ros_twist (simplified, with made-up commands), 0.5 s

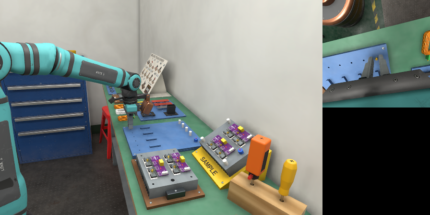R 605 -83 21, 0 0 -100, 68 74 0, 17. Base. Camera -185 -689 497, 82 45 -36, 49 -87 3

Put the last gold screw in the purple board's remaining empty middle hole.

twist: {linear: {x: -0.001, y: 0.000, z: -0.002}, angular: {x: 0.00, y: 0.00, z: 0.00}}
gripper: {position: 0.000}
cmd_vel: {linear: {x: 0.000, y: 0.000}, angular: {z: 0.000}}
